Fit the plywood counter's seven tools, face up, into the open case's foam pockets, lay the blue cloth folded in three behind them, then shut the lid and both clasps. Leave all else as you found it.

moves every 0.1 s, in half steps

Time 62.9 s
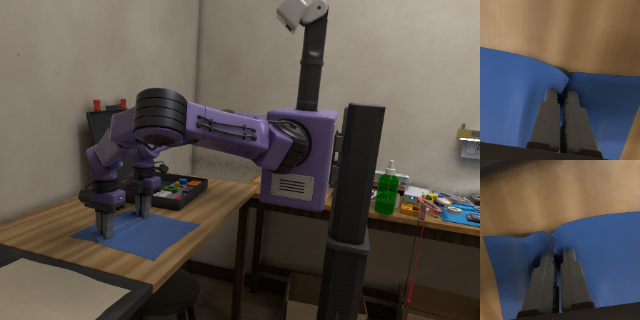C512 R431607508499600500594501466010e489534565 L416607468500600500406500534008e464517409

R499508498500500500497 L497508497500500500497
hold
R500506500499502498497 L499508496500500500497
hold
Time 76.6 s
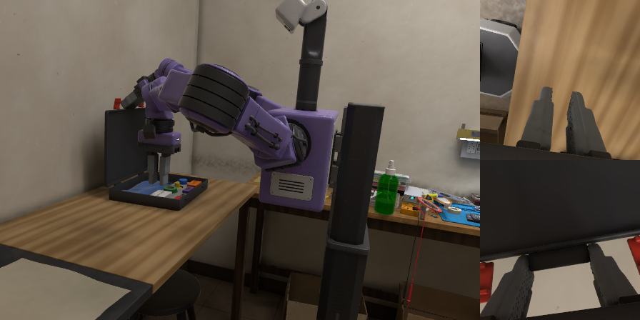C512 R398525578424563518476500403060e509511608 L452564462500600500403500523019e490506387

R620512469496500480500e552484545
R616522470497498482500e551492543
R614532471497498482500e550496541
R613542471497498482500e546496534
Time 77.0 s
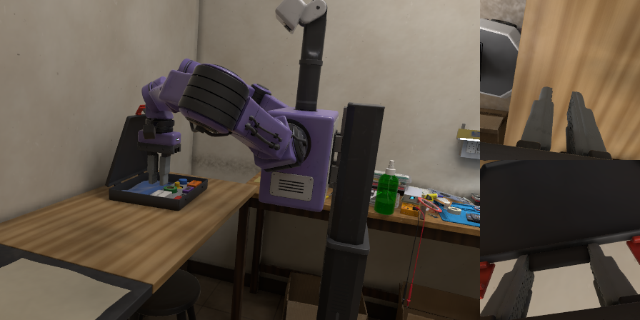C512 R419530573430570517477500403060e519509616 L452564462500600500403500523019e490506387

R611550472497500482500e546498532
R605558474497500482500e542502529
R601566475497500482500e537506524
R595576477497500482504e532512523
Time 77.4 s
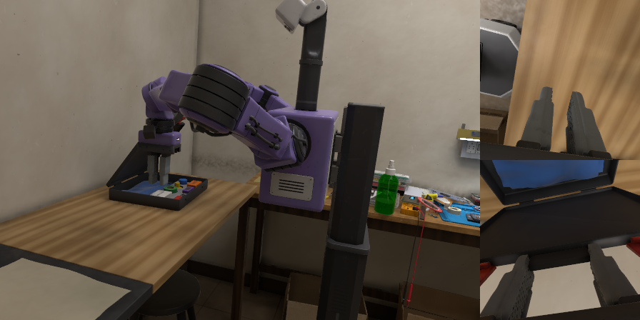C512 R438540569437576515477500403060e527510622 L452564462500600500403500523019e490506387

R589584477497500482500
R581590479497500482500
R576596481497500482500
R568604483497500482500e510530513
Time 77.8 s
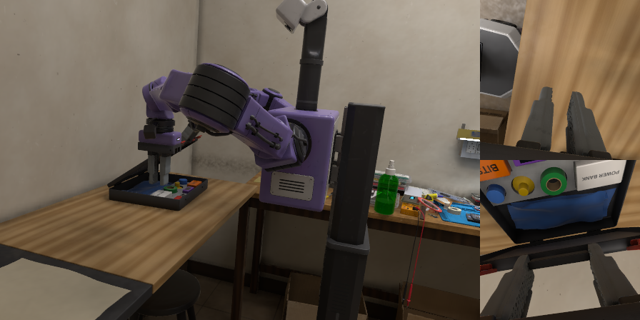C512 R453556565444582514476500403060e532512626 L453564462499600500403500523019e490506387

R560608485497500482500e504536511
R550614486495500483500e496542508
R541614489497500484500e491540505
R531608492497500484500
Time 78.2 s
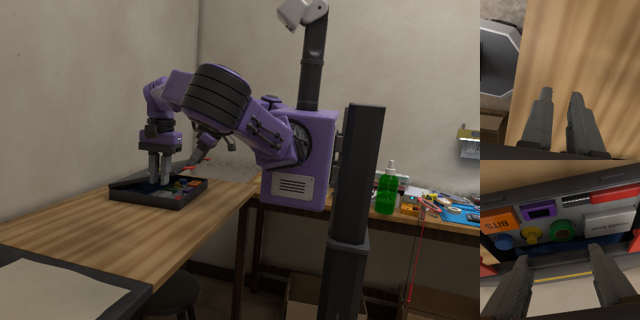C512 R463575563451586512477500403060e532519628 L453564462499600500403499523019e490506387

R520596496496500487500 L496502501
R510574499496500487500
R503552501496500489500
R499540503
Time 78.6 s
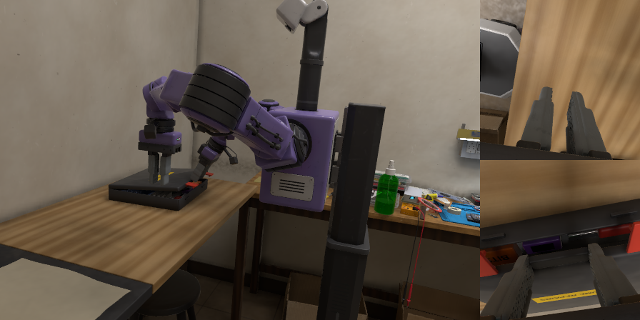C512 R465586562455588511476500403060e531524628 L453564462499600500403499523019e490506387

R496534501498500492500
R494528502
R494522502
R492518502499500496500
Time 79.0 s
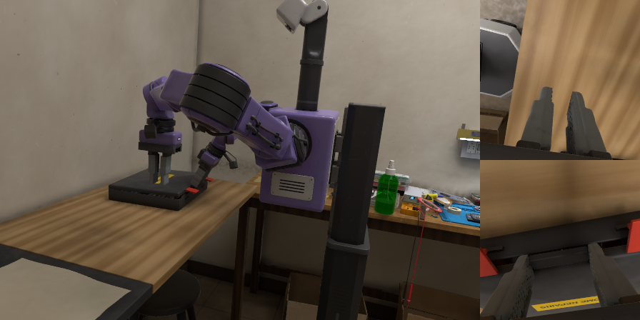C512 R466591562457589510476500403060e530525628 L453564462499600500403499523019e490506388

R492516502
R492514502e495512497
R492512502499500496500
R492512502
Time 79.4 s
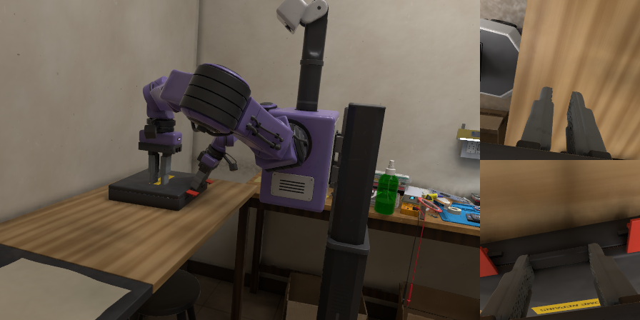C512 R466593562457590510476500403060e530527628 L453564462499600500403499523019e490506388

R492510502
hold
hold
R492508502499500496510
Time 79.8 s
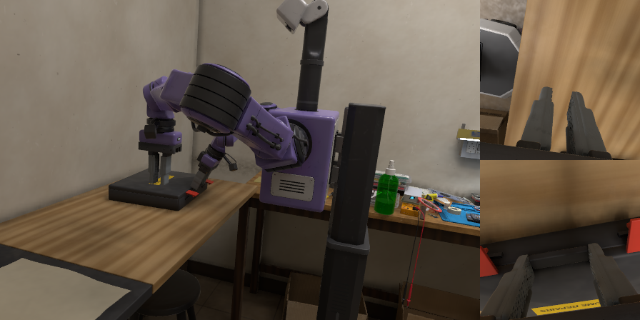C512 R466594562458590510476500403060e530527628 L453564462499600500403499523019e490506388

hold
R492506502
R492504502
R501492502500500500500
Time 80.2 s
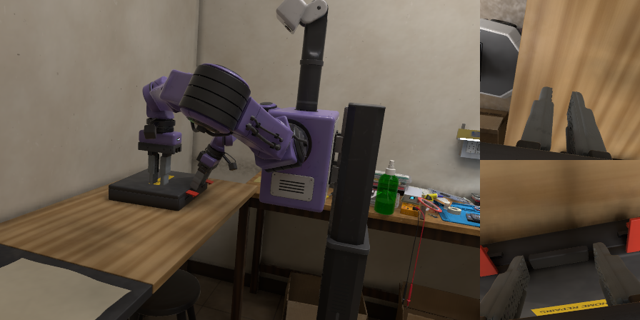C512 R466593562459591510476500403070e530527628 L453564462499600500403499523019e490506388

R508480500
R514474498
R515474495
R510484497
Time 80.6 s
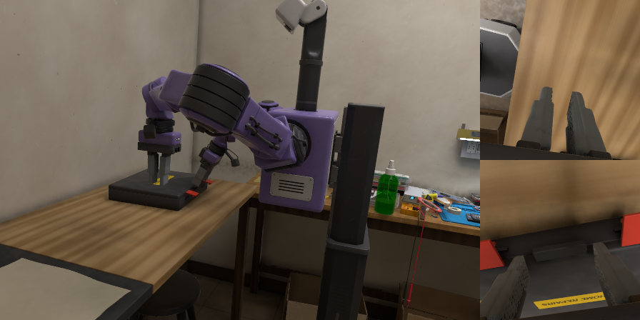C512 R468589562458590510476500403070e531525628 L453564462499600500403500523019e490506388

R504492499
hold
hold
hold
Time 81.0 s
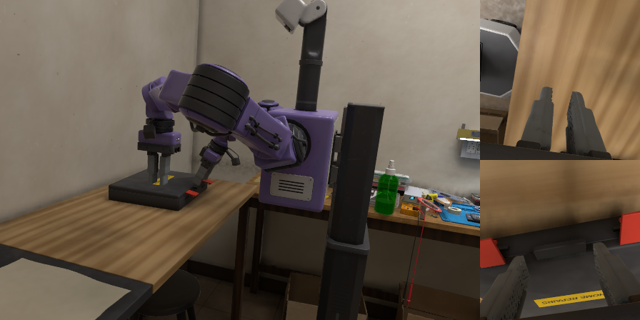C512 R468589562459590510476500403070e531524628 L452564462499600500403500523019e490506388

R500500481499500496460
R502502460497500490460
R502504426497500484460e426486458
R504508405495500478470e411486442
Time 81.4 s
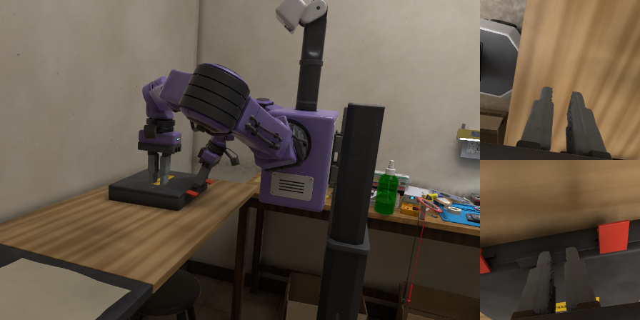C512 R469589553465593509476500403000e525522625 L453564462499600499403500523019e490506388

R506518400495500478500e411492436
R505528415494500481500e427502439
R502538447e452518460
R499542477
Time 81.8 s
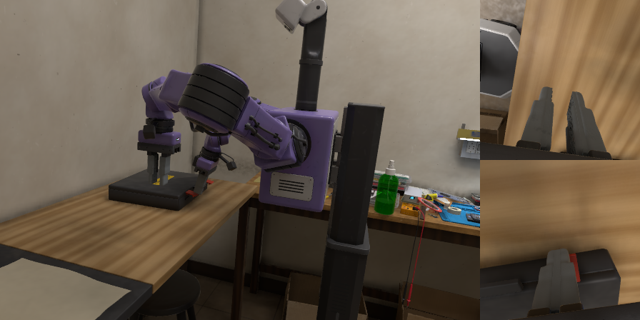C512 R469595539475597507476500403000e511522613 L452564462499600500403500523019e490506388

R493540498499498498500
R489532504
R483524505
R483516505
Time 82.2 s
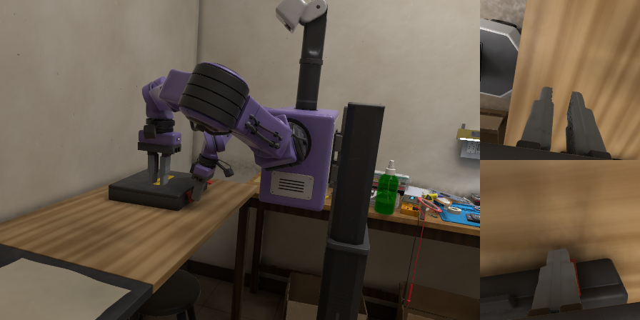C512 R467600540475597506477501403000e509526612 L452564462499600500403500523019e490506387

R485510505
hold
R511492501
R531476505
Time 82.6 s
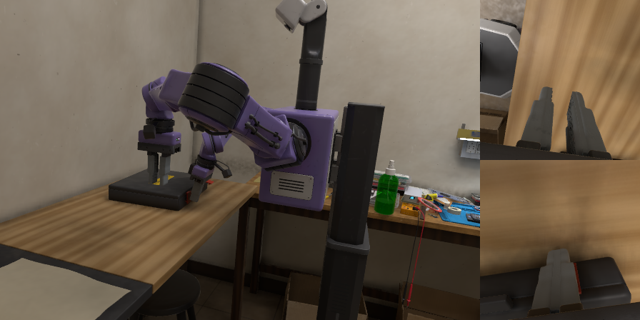C512 R467600540475597506477500403000e509526612 L452564462500600500403500523019e490506387

R538456536e546480540
R536444575e581484567
R533448607e611492581
R532462622e627500578
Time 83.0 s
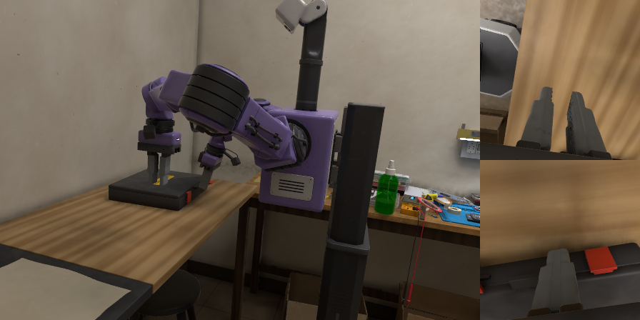C512 R473591554475597506477500403000e521523622 L452564462499600500403500523019e490506387

R531480627e637512571
R533494626e639524555
R529512613
R525528595
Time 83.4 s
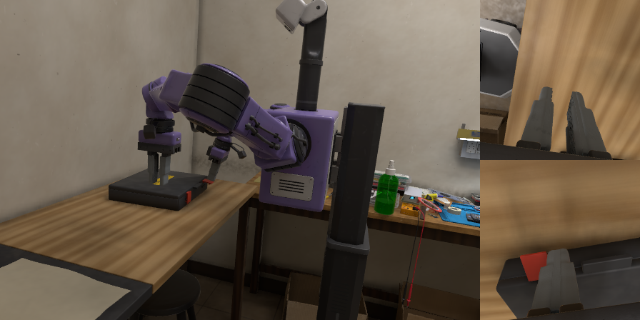C512 R478591575475597506477500403000e546527633 L453564462499600500403500523019e490506387

R515540560
R503544529
R492538509
R487532504
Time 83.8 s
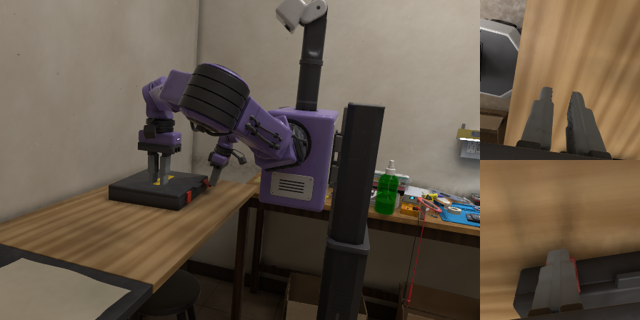C512 R479598581475597506477500403000e552530635 L453564462499600500403500523019e490506387

R485522505
R483516505
R485510505
hold
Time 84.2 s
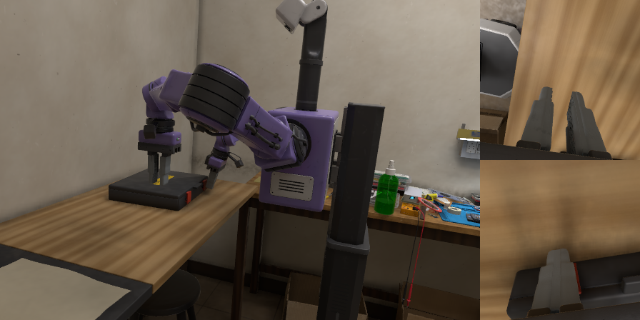C512 R476601581475597506477500403000e549531634 L453564462499600499403500523019e490506387

R506498498
R519490494
R529482493
R531476492
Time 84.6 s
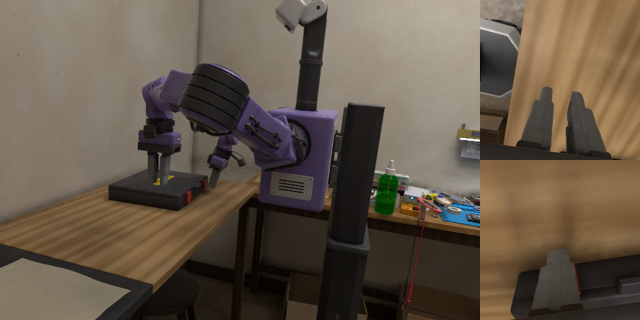C512 R479599581475597506477500403000e551531635 L453564462499600500403500523019e490506387

R522480495
hold
R502498499
hold
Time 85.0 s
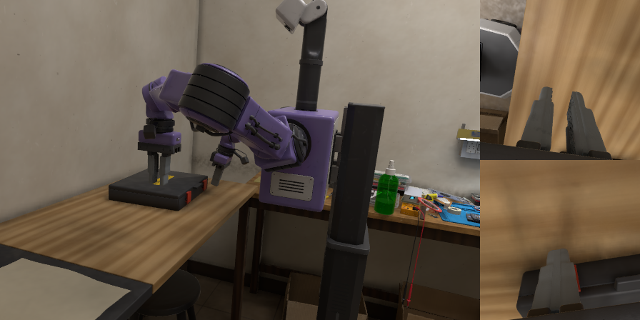C512 R481597580475597506477500403000e554530635 L452564462499600500403500523019e490506387

hold
R504478499500500500540 L500500500500500500540
R508452498500500500540 L500500500500500500540
R511414496500500500540e520484502 L500500500500500500540
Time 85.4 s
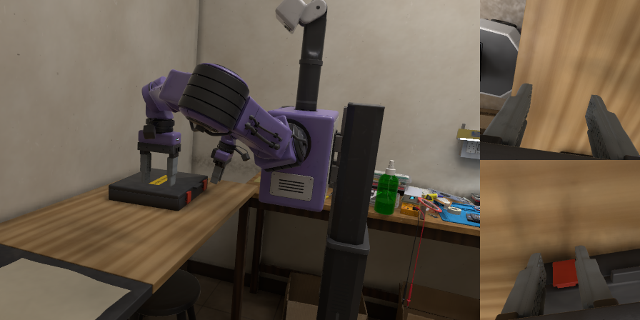C512 R482594580475597506477500403034e555529635 L452564462500600499403500523059e490506388

R515388495500500500540 L502500499500500500521
R518378497500500500537
R518382497 L500500500
R514406498
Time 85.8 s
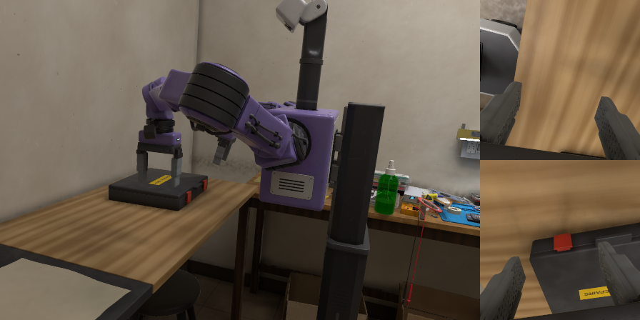C512 R485571579474596506477500403080e558524635 L453564462500600499403500523080e490505387

R510436497
R504466499
R502486499
hold
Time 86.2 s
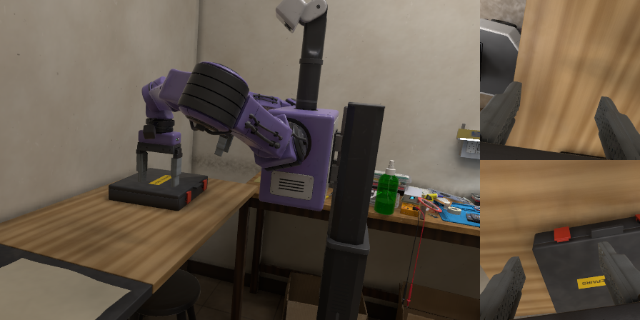C512 R486565579475597506477500403080e559521635 L452564462500600499403500523080e490505388

hold
hold
hold
hold
